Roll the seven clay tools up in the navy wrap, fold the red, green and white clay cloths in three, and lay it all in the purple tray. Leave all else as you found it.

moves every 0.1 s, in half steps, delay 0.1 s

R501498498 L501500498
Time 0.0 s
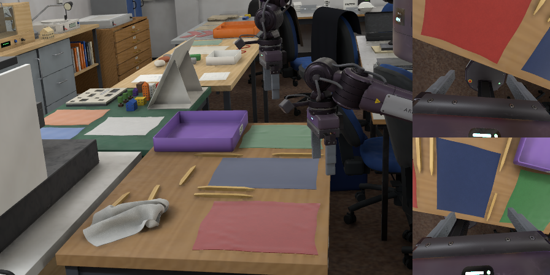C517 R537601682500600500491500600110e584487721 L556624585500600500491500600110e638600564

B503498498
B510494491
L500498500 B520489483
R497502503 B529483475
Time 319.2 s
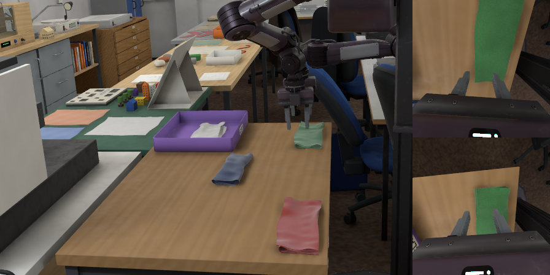C517 R571642768504600499598496479047e655584760 L561641724505600499598495479048e514545673

hold
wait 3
R501500497
hold
hold
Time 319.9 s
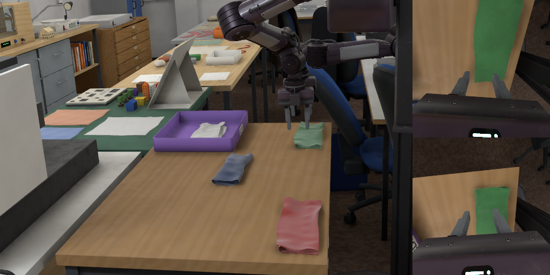C517 R571642768504600499598495479047e655584760 L561641724505600499598495479048e514545673

hold
R501500497 L501502497
R501504497499500498500 L501506497e499496503
R501514497 L504516498499500498500
R502524499 L504524498
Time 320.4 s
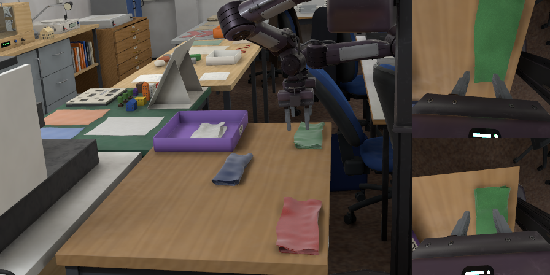C517 R571643768505600499598494479047e655584759 L562643724505600499598494479048e514546673

R504530498 L505532496
R505532498501500497500 L505534498502500499500
R504526498 L504528498
R502520499 L501520497
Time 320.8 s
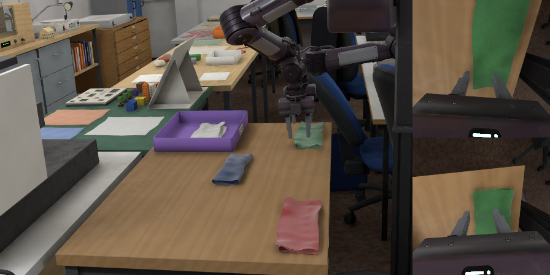C517 R571650768507600499597493479047e654585756 L562650724506600499598494479048e516549673

R502516499 L502516499
R501514497 L502514499
R501512497 L502512499
R502510499 L501510497
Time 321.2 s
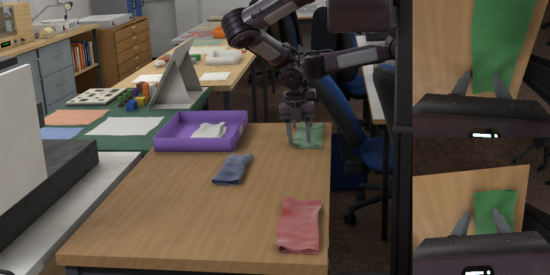C517 R571653768507600499597493479047e653585753 L562653724506600499598494479048e517551673

R502506499 L501506497
R502502499500500500495 L502502499500500500495
R504502498 L504502498
R505502498499500498491 L505502498499500498491
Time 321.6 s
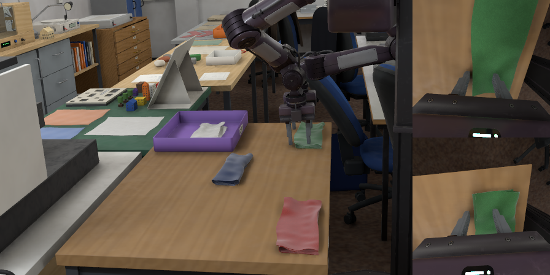C517 R571654768506600499598494479047e653585752 L562654724506600499598494479048e517551673

R507502497 L507502497
R508502499499500498494 L507502497501500497494
R510502498 L510502498500500496500
R510502498500500496495 L509502496498500496495
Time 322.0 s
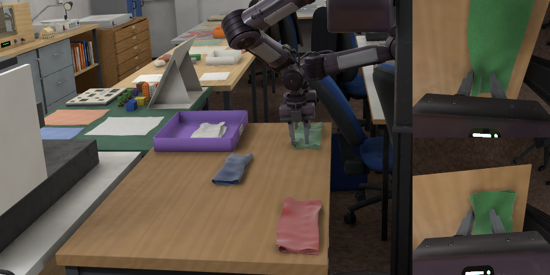C517 R572654767507600498598493479033e653585752 L563654724507600499598493479033e517551673

R510502498 L512502497
R510502498499500498496 L512502497499500498495
R512502497499500498500 L512502497
R512502497500500496494 L509502496500500496496
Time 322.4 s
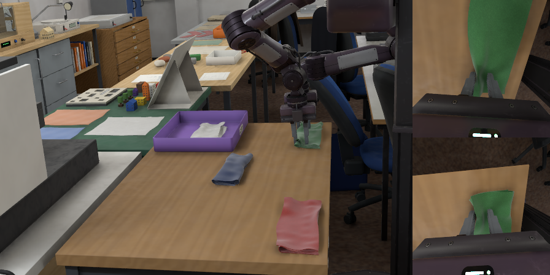C517 R573654767508600498598492479025e654584752 L564654724508600498598492479024e517552673

R510502498 L509502496
R506502499499500498496 L507502497499500498495
R508502499 L509502496
R508500499499500498495 L507502497499500498495
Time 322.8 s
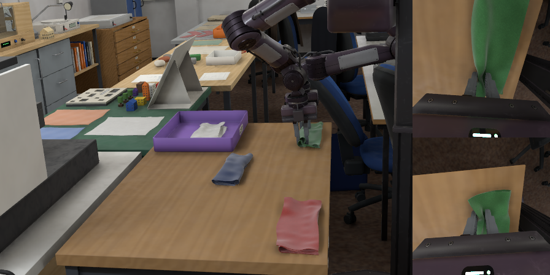C517 R574654767510600498597490479016e654584753 L565654723509600498597491479016e517552673

R508500499 L507502497
R506502499501500497497 L505502498499500498497
L505502496
R506502499499500498495 L507502495499500498497
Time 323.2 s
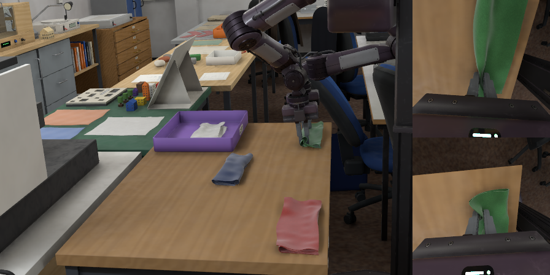C517 R575654767511599498597489479010e654584754 L566654723511599498597489479009e517552672

R508502499
R507502497 L505504496499500498500
R505502498502500499500 L507502497
R506502499
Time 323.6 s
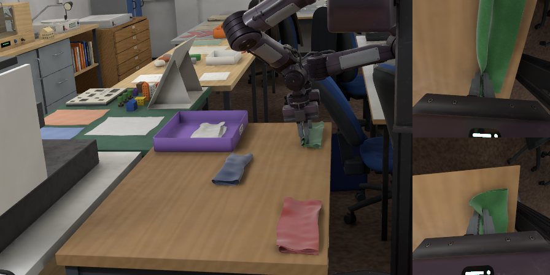C517 R576654766512599498597488479008e655584754 L567654723512599498597488479004e517553672

hold
R504502498499500498500 L503502497
R502502499
R502502499500500500500
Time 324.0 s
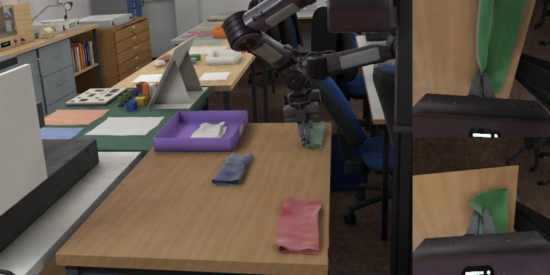C517 R576654766513599497597487479008e655584755 L567654723512599498597488479004e518553672

hold
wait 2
R502500499
R500496500501500502500 L501498497
R500488500502500504500 L501490497501500502500
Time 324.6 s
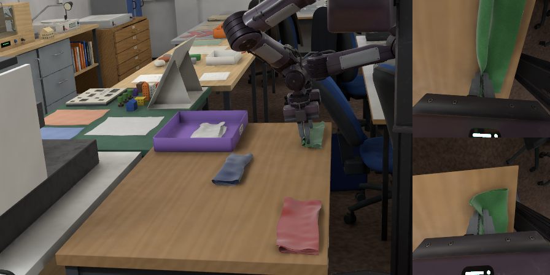C517 R576654766512599497597487479007e655584755 L567654723512599498597488479004e517553672

R500480500502500505500 L501480497502500504500e494486507
R496470500501500506500 L497470499501500506500
R491462500501500508500 L492462501501500506500
R484456503501500508500 L485456505501500508500
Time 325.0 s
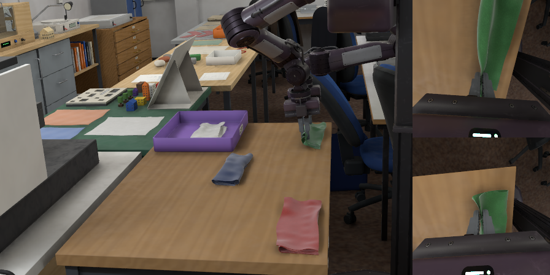C517 R575649767508600498597492479007e657583756 L567649723509600499597491479004e516550673

R477452503501500508500 L476452504501500508500
R471448504501500508500 L471448504501500508500
R467446506503500507500 L467446506501500508500e484460503
R465444505501500508500 L466446506501500508500e481442513
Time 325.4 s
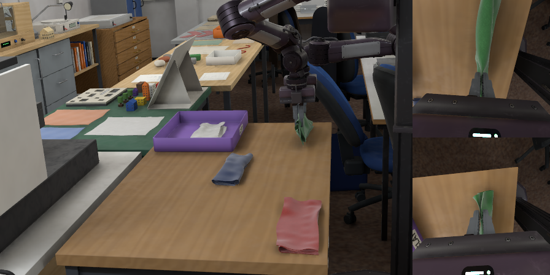C517 R570638768502600500598498479007e657583761 L561638724503600500598497479004e514545673

R465448505501500506500 L465448505501500506500e483438512
R459454507501500506500 L459454505501502506500e484432509
R451460508501500506500 L451462508501500506500e486436502
R442468508502500505500 L443470510501500506500
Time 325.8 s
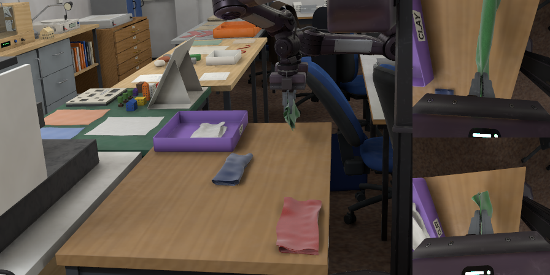C517 R559626770496600500598504479003e648586769 L551626726497600501598503479004e509528675

R435476511502500505500 L435478511501500506500
R431480513501500506500 L431482511
R431480511 L431482511502500504500
R432482510502500504500 L433482512502500505500
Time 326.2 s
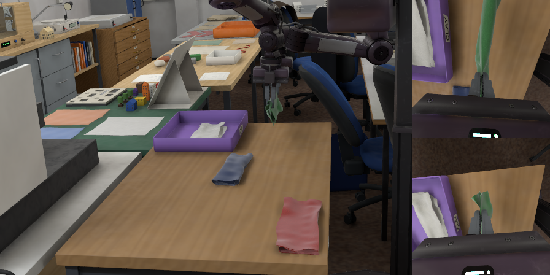C517 R544622773493600501597507479003e633589770 L535622729494600501598507479004e507522670

R433484512502500505500 L433484512501500506500
R436488513501500506500 L434488514500500504500e497484493
R438494512 L436496513502500504500e497484493
R438500512 L437500510
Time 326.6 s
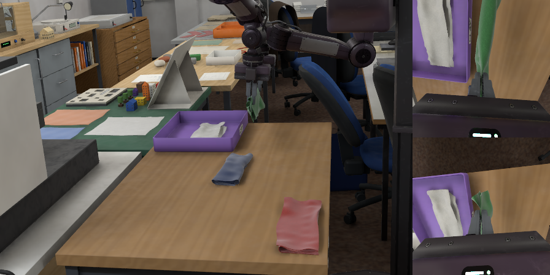C517 R529619776490599502597510479003e620589769 L520620732490600502597510479004e506519668

R438502512502500504500 L439502510501500502500
R439504510 L439504511e501508502
R441504511 L441506511499500503500e502512504
R449502509 L449506509e502506504
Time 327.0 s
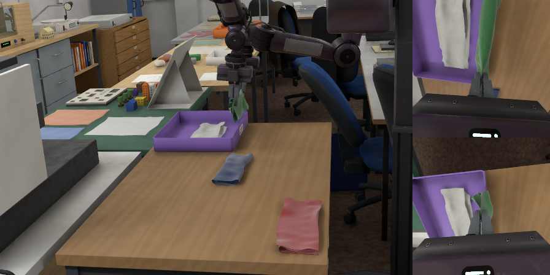C517 R515621778489599502597511479003e607588767 L506621735490599502597511479004e506520668

R459502507 L459504507501500502500
R476502504 L476500504
R490498502 L490498502
R500498500501500502500 L498498501501500502500
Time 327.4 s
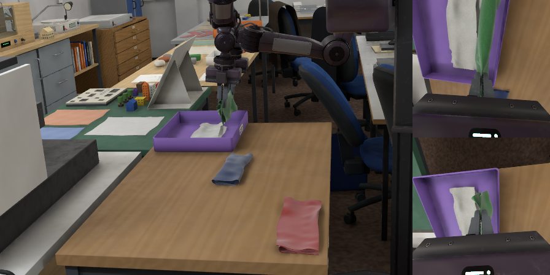C517 R508621780489599502597512479003e601586766 L500622736489599502597511479004e506520669

hold
hold
hold
hold
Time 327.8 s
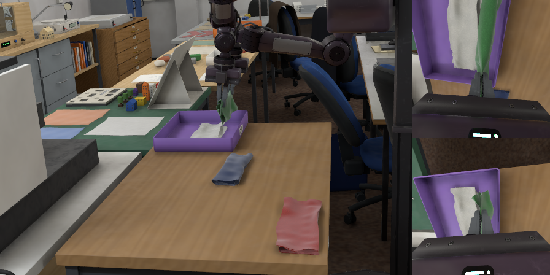C517 R508621780488599503597512479003e601586766 L500622736489599502597512479004e506520669

hold
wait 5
R503502501 L504502498
R504506500 L504506498
R505516498 L507514497
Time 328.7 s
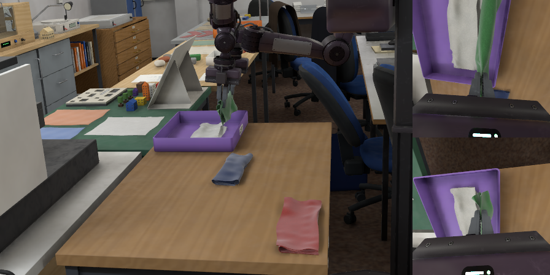C517 R509622780488599503597512479003e601586765 L500623736489599502597512479004e506520669

R507524497 L510524498
R510532498499500498500 L512532497499500498500
R513538499 L512536497
R510538498 L510536498
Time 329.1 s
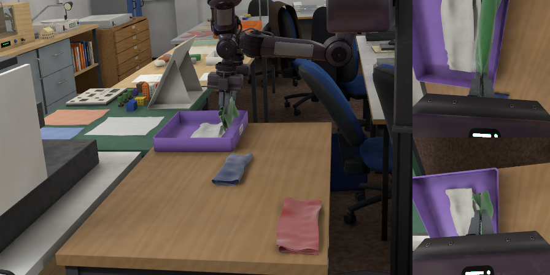C517 R510628780489599502597511479003e603586764 L502628736489599502597511479004e507523670

R508536499499500498500 L507536497
R504534498 L504532498501498497500
R499530498499500498500 L497530499
R492524501501500497500 L492524501499500498500
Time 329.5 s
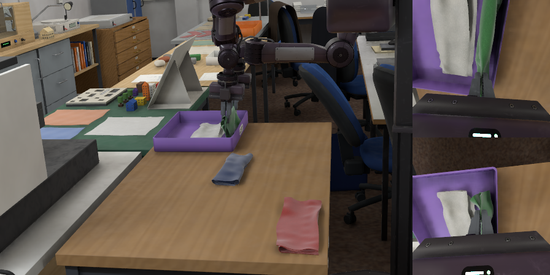C517 R511637779491600501597509479003e603587760 L502637736491600502597509480004e508529671

R484518503501500497500 L486518502499500498500
R476512506499500498500 L477514503501500497500
R474510505499500498500 L473510503501500497500
R474508505499500498500 L472508506499500498500
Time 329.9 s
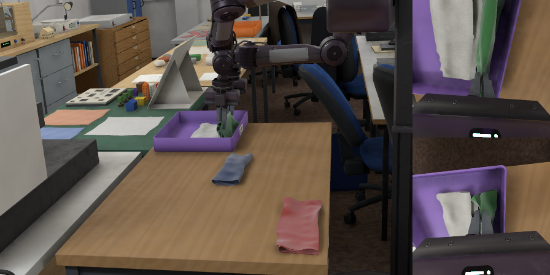C517 R506641780493600501598507479003e597585759 L497641737493600502598507480004e509531673

R474508505499500498500 L472508506499500498500
R476508504 L474510505499500498500
R476510504501500497500 L474510505499500498500
R477512503 L477512503500500496500
